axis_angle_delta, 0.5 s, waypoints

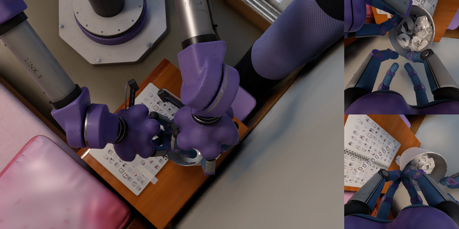R 701 11 187, 19 47 -86, 91 24 33, 1, tips 0 -10 179, 11 1 179, 1 11 179, -10 0 178. L 776 89 271, 35 -9 -93, -90 23 -36, 31, tips 0 25 179, 26 0 179, 1 -25 179, -25 0 179. Camera 786 12 1050, -15 5 -99, 36 93 -1

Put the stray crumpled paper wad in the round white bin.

right position: 0.0 0.0 0.0; rotation: 0.61 -0.78 -0.13 0.3; gripper: 0.0; thumb: 0.3 3.0 -2.2; index: -4.6 -0.9 -4.4; middle: -0.4 -4.3 -3.8; ring: 3.7 0.3 -3.0
left position: 0.2 1.0 -3.5; rotation: -0.28 0.58 0.76 1.7; gripper: 3.1; thumb: 0.0 0.0 0.0; index: 0.0 0.0 0.0; middle: 0.0 0.0 0.0; ring: 0.1 0.0 0.0
